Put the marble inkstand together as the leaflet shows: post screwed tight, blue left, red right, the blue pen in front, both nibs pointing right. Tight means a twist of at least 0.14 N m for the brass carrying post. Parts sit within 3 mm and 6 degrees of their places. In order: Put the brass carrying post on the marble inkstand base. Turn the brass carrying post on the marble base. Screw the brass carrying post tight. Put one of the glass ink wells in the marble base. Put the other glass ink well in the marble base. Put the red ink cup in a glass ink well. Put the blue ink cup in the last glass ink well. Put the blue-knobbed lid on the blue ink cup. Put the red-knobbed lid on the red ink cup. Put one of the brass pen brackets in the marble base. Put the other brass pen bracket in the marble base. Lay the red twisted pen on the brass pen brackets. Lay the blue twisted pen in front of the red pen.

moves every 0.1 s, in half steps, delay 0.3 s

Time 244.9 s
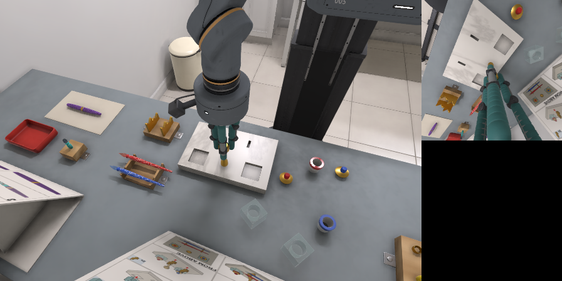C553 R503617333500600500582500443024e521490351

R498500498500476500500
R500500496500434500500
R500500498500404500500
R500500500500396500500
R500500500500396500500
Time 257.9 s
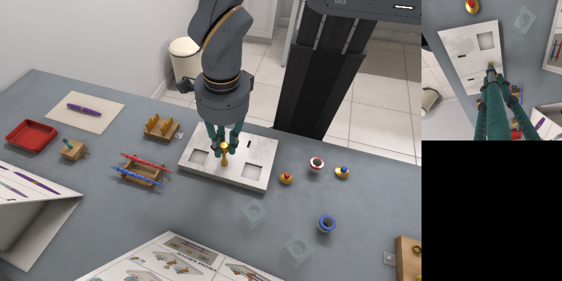C553 R503617333500600500501500400024e519493359

R500500502500604500500
R502500502500606500500
R502500502500606500500
R502500502500602500500
R500500502500604500500
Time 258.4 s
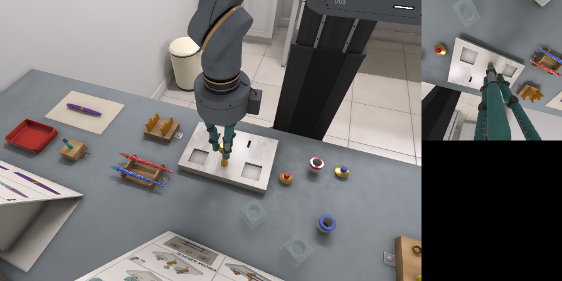C553 R503617333500600500417500444024e519492358

R500500502500604500500
R502500502500604500500
R502500502500604500500
R502500502500604500500
R502500502500604500500
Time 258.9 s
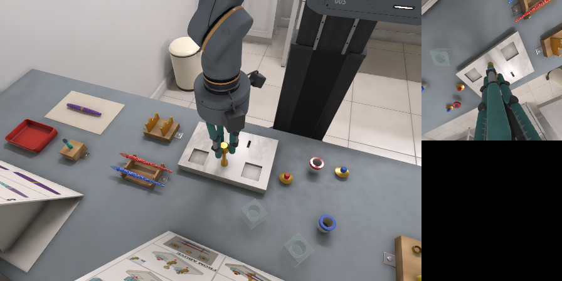C553 R503617333500600501408500539024e519491356

R502500502500606500500
R502500502500604500500
R502500502500604500500
R502500502500604500500
R502500502500604500500e500500500
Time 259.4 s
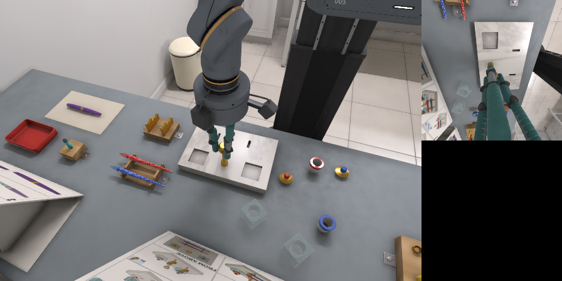C553 R503617333500600500482500598024e519491355

R502500502500606500500
R502500502500606500500
R502500502502602502500
R502498502502604502500
R502498502500604500500
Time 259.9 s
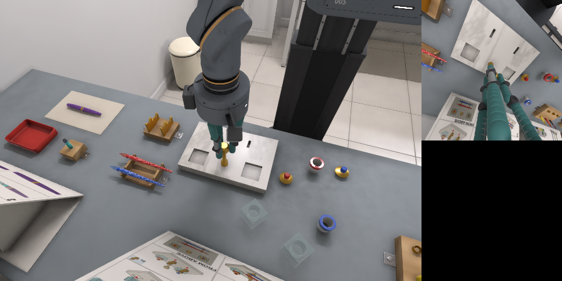C553 R503617333501600500573500568024e519490354

R500498502500604500500
R502498502502604500500
R502498502502598500500
R502498502500560500500
R500498502502520500500
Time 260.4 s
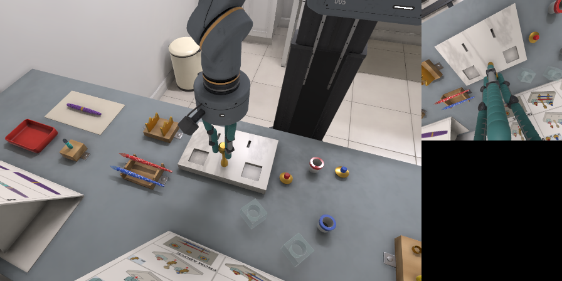C553 R503617333500600500597500477024e520490352

hold
hold
R502498502500500500510
hold
hold
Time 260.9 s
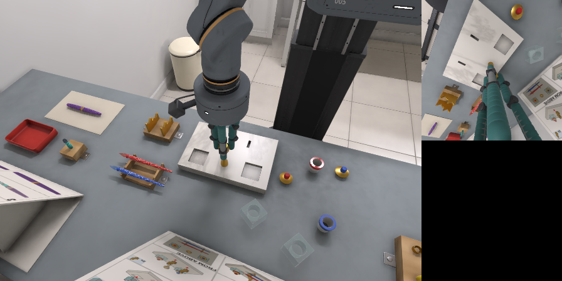C553 R503617333500600500582500443024e521490351

hold
R498502498502492500500
R498500498502456500500
R500500500500416500500
R500500500500398500500
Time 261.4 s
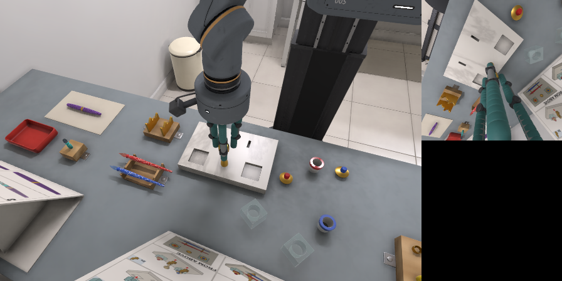C553 R504617333500600500582500443035e521490351

R500500500500396500500
R500500500500396498500
R500500500500396498500
R500500500500396498500
R500500500500398498500e496502515
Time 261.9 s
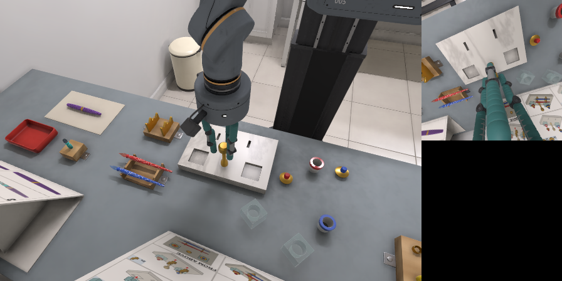C553 R503617333500600501598500521035e520490352

R500500500500396500500
R498500502498398500500
R500500500500398498500
R502500498500398498500
R500500500500396498500
